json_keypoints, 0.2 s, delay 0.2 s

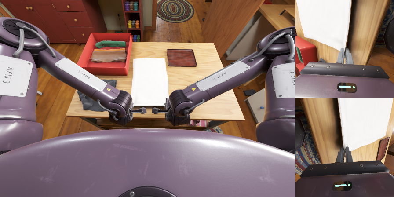R 351 -110 31, 59 6 -81, 81 0 59, 5. L 352 96 31, 59 -7 -81, -81 0 -59, 5. Base. Head 0 63. Camera 97 0 604, 46 0 -89, 0 -100 0
{"right": {"points": [280.2, -117.8, 128.0, 340.7, -110.2, 23.9, 360.7, -110.3, 38.5]}, "left": {"points": [281.5, 104.1, 127.2, 342.2, 95.6, 23.3, 362.1, 95.7, 37.8]}, "base": [0.0, 0.0, 0.000], "head": [-0.001, 1.100]}

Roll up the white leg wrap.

{"right": {"points": [279.1, -117.5, 127.8, 335.8, -109.8, 20.9, 363.9, -110.0, 41.4]}, "left": {"points": [281.3, 103.6, 127.3, 335.6, 96.1, 18.7, 367.6, 96.3, 41.9]}, "base": [0.0, 0.1, 0.000], "head": [0.000, 1.099]}
